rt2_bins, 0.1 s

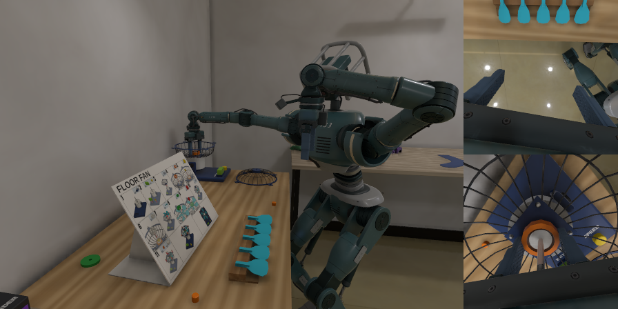R 478 -626 145, -1 0 -100, -93 -37 1, 53. L 379 291 331, 0 -1 -100, -71 -71 0, 110. Base. Camera 879 935 507, -37 -90 -23, -93 38 0

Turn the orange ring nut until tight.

0 128 128 128 128 128 85 154 128 128 128 128 128 128 0 128 128 128
